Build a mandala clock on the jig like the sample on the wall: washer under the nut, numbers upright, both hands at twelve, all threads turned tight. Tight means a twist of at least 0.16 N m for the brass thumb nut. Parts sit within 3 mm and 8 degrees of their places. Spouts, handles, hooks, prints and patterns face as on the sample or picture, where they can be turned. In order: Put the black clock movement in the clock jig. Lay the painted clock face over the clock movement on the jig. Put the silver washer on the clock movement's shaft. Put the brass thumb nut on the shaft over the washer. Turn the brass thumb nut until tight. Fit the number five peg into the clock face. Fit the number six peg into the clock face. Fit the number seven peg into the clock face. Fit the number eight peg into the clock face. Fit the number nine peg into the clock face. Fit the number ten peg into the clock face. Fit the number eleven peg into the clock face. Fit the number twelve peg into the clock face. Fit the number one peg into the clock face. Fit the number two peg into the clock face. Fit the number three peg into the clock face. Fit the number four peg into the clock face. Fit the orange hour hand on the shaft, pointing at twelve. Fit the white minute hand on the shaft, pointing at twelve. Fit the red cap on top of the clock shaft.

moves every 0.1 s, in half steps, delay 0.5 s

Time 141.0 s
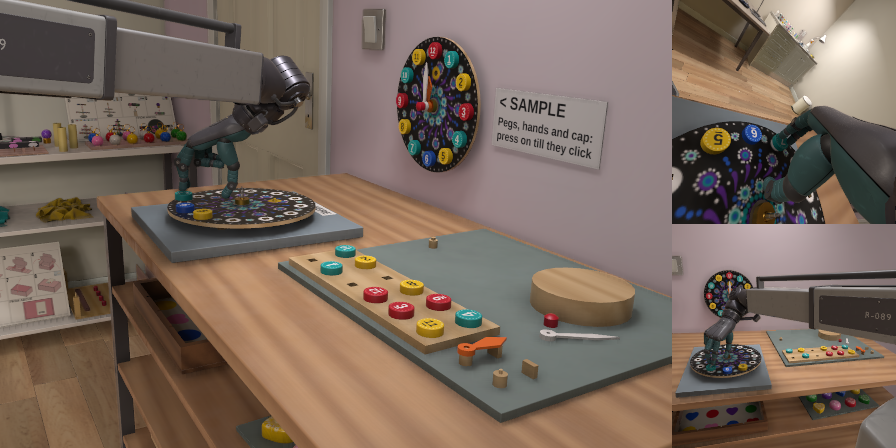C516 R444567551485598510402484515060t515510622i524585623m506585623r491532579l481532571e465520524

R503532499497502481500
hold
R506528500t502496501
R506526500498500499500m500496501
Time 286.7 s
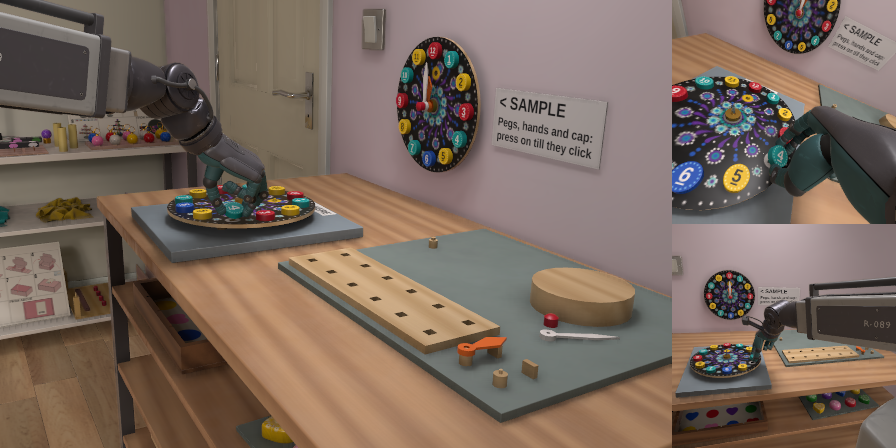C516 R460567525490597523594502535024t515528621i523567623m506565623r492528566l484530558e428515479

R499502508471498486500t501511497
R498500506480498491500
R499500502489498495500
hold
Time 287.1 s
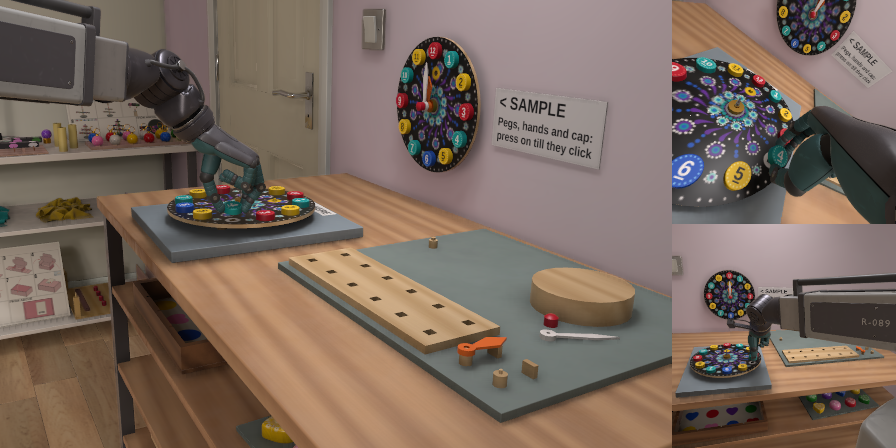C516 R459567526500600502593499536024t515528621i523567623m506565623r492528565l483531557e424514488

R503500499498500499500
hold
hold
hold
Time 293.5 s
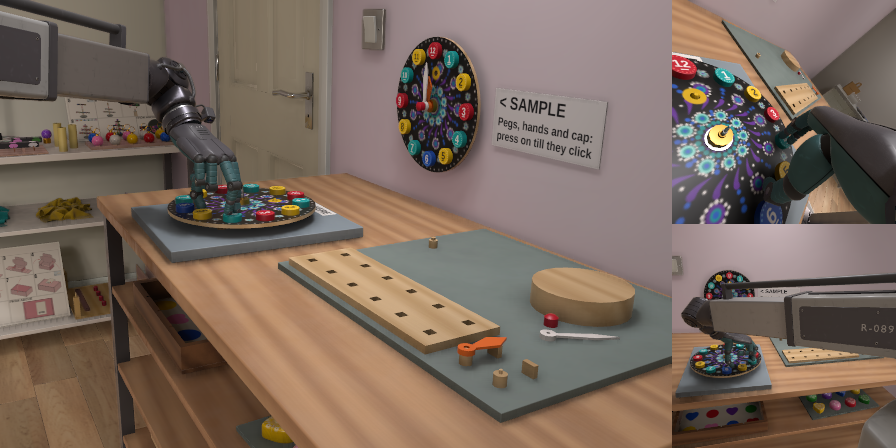C516 R451569533504599486577488437060t515509622i523584623m506584623r492532578l482533570e419519531

R503490497507500505500t498508500m500503500
R503496499
R503498499502500501500
hold
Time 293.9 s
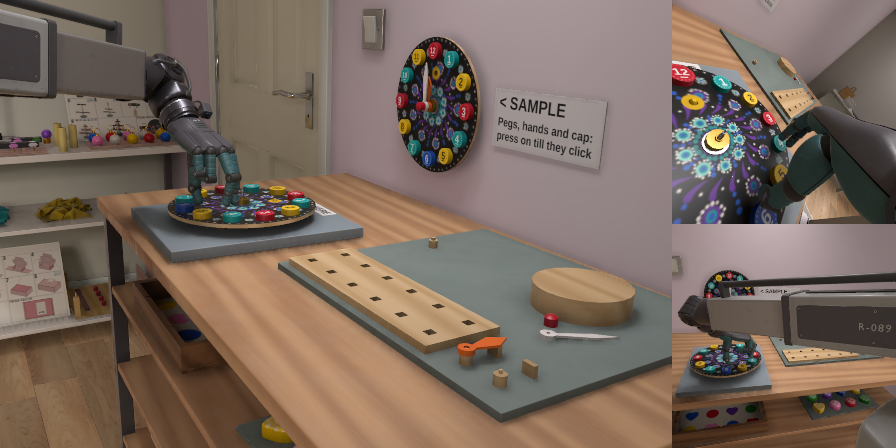C516 R451565533506599486577486438066t517501622i524582623m507581623r492532578l482533570e417518531

hold
Ri500501500
Rt500496501i498506500m499490498
Rt500489501i495512498m498472489
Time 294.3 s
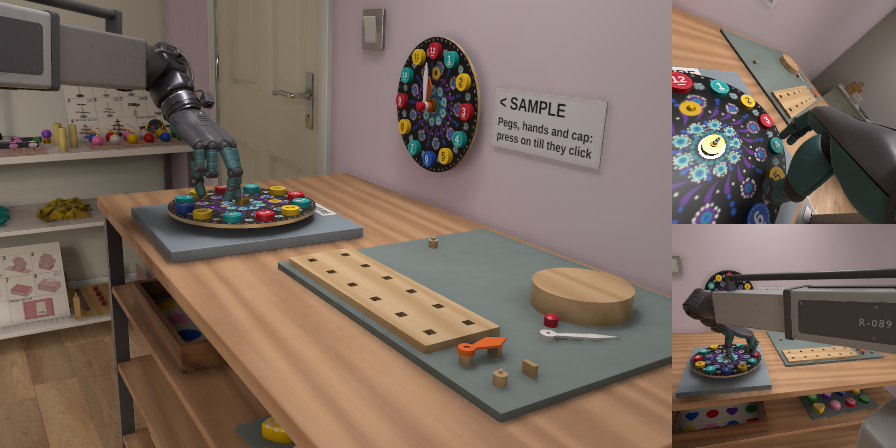C516 R452563533504599490577491437060t515510622i524585623m506585623r492532578l482533570e419514529

Rt500483500i494516496m499460476
Rt500484499i494513496m501463469
Rm501481480
Rm501493491
Rm501497493
hold
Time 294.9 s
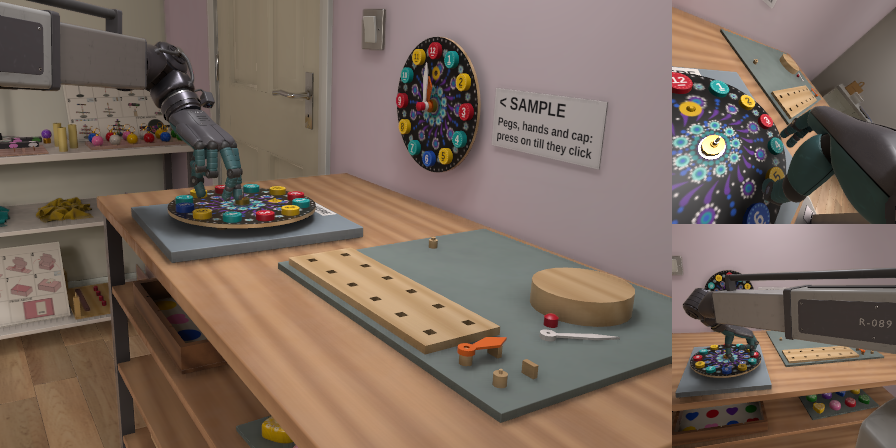C516 R452563533504599491577491437062t515506623i522591622m505574620r492532578l482533570e419513528

R508500492t500504500i500497501
R517498479t500508500i500494502m500499498
R534494456502496501500t500511500i499491502
R554490429502494501500t500511500i499490503
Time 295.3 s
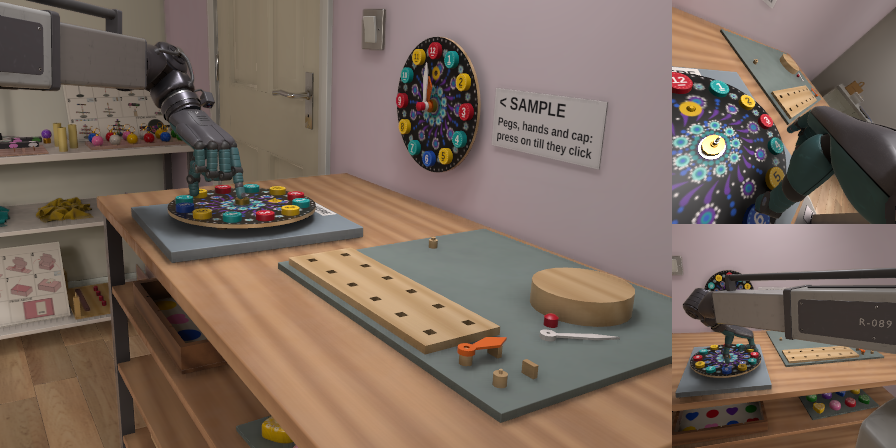C516 R452563533504599491577491437066t515490622i516603619m506539593r492532578l482533570e419513528

R568488409502492501500t500510495i499491499
R574488401502492501500t500511488i500491494
R575490399502492501500t500510487i500491489
R575492399500492500500t501509489i502491485
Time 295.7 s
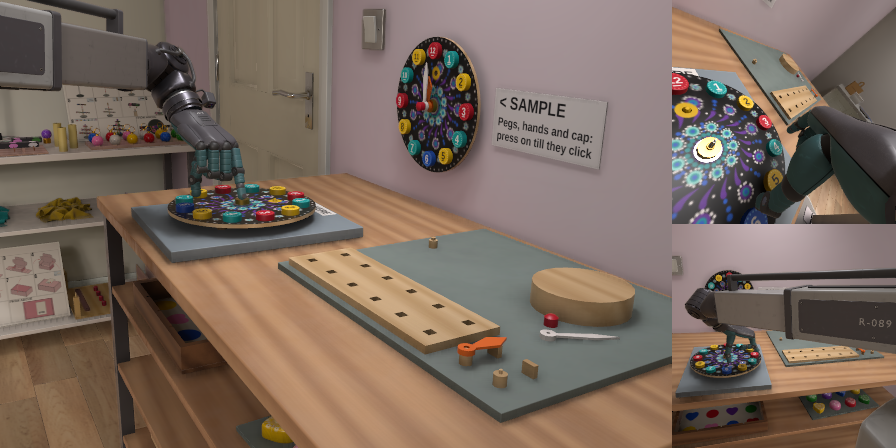C516 R454563530504600491578491438058t515496622i516599620m506537587r492532578l482533570e422513524

R575494399501492498500t501509493i502490489
R577496398503492499500t502509495i502490494
R577498398503492499500t501510497i501490498
R577500398500492500500i501494498m500499499r500499498l501500499
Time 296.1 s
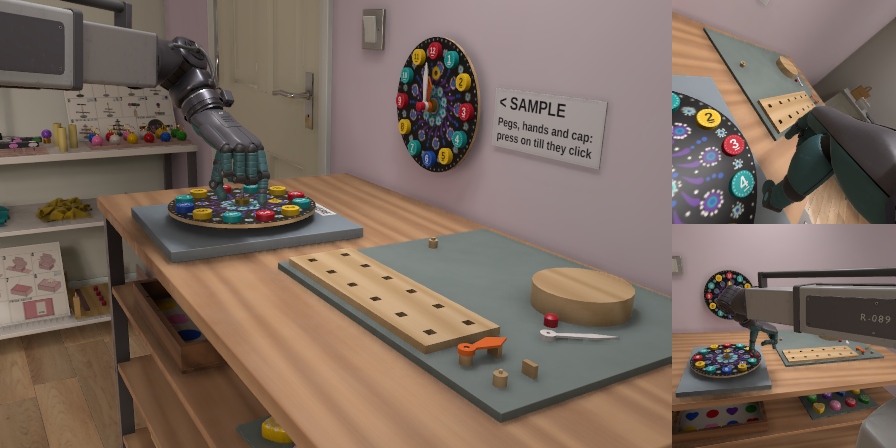C516 R466561514503600492581493442040t515508617i515588620m506536587r492532578l482533570e429511508

R575502399500490500500t500500499i500499500m499500500r500499500l500500501
R577506400503492499500t500501499i500498500m500500501
R577508398503492499500t500503499i501494499m500500499r500500499l501500500
R577510398501492498500t501514496i503484493m501499496r500499496l501499497
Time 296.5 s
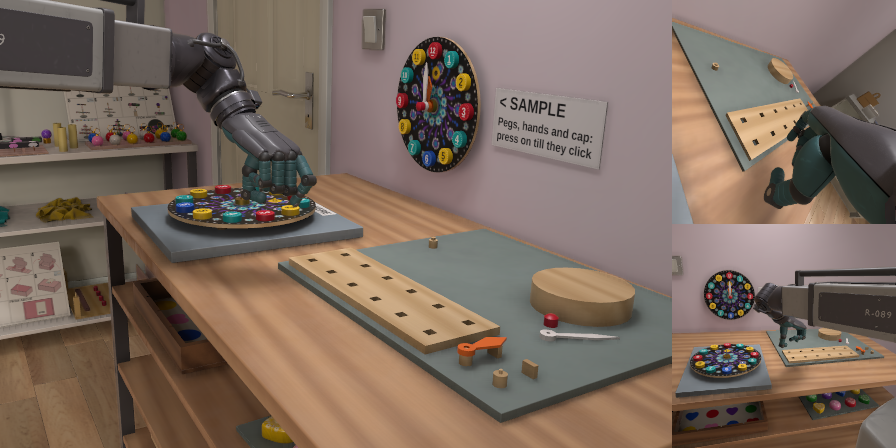C516 R484560490503600494585494447020t517521605i517575606m506536587r492532578l482533570e443509482

R577512400501492498500t500501500i500499500m500501500r500500499l501500500
R577516400500492500500i499504502m500501502l500500501
R577518400502492501500t500494502m500501502
R577518400503492499500m500500501
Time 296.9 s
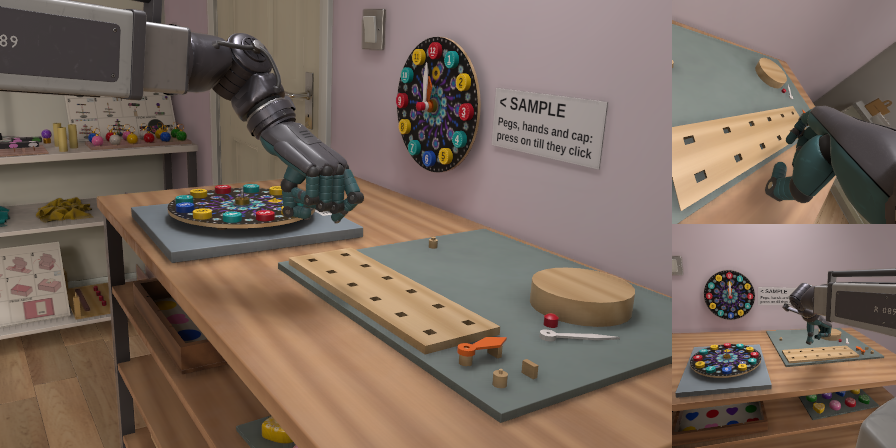C516 R497560471503600496588495452014t517524604i517571605m506536587r492531578l482532570e452509466

R574520401501492498500
R573522405500492500500
R563524418500492500500
R547524439
